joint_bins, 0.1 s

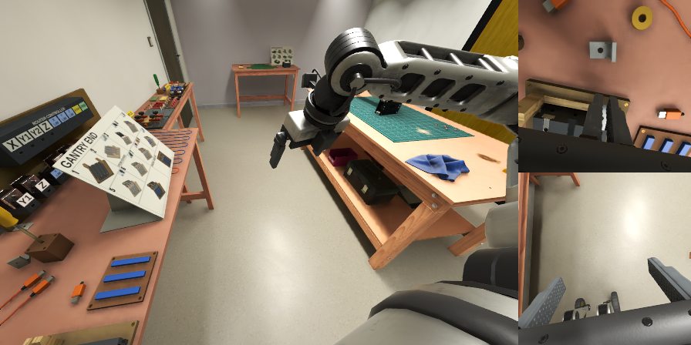R joints 115 70 -96 132 -91 87 -118, 387 -251 311, 37 0 -93, 0 -100 0, 110. L joints 96 87 -123 115 -102 65 -75, 321 404 74, 1 1 -100, 96 -28 0, 7. Torso joints 479. Base. Camera 117 -34 542, 70 -31 -64, -41 -91 0

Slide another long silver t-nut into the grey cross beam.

128 128 128 128 128 128 128 255 126 127 127 127 127 125 129 1 128 128 128 128
